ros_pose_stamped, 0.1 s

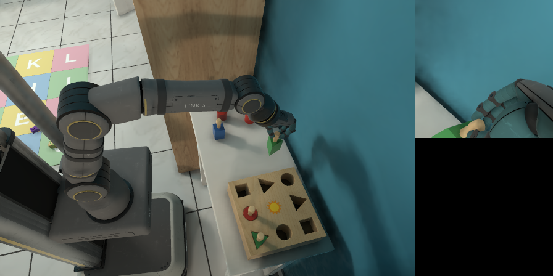R 565 63 134, 0 -1 -100, 100 6 0, 9, tips 13 28 104, 20 51 105, 5 50 104. Base. Camera 355 -315 725, 3 55 -84, 100 -10 -3
pose: {position: {x: 0.5646, y: 0.0631, z: 0.1336}, orientation: {x: 0.687, y: 0.727, z: -0.003, w: 0.002}}
gripper: {position: 0.0093}
thumb: {thumb_x: 0.0129, thumb_y: 0.0285, thumb_z: 0.1040}
index: {index_x: 0.0198, index_y: 0.0507, index_z: 0.1053}
middle: {middle_x: 0.0053, middle_y: 0.0500, middle_z: 0.1044}
base: {forward: 0.0000, left: 0.0000, turn_left: 0.000}

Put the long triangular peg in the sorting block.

pose: {position: {x: 0.5741, y: 0.0016, z: 0.1567}, orientation: {x: 0.667, y: 0.745, z: -0.003, w: 0.000}}
gripper: {position: 0.0000}
thumb: {thumb_x: 0.0138, thumb_y: 0.0344, thumb_z: 0.1025}
index: {index_x: 0.0190, index_y: 0.0464, index_z: 0.1041}
middle: {middle_x: 0.0052, middle_y: 0.0476, middle_z: 0.1034}
base: {forward: -0.0001, left: 0.0001, turn_left: 0.000}
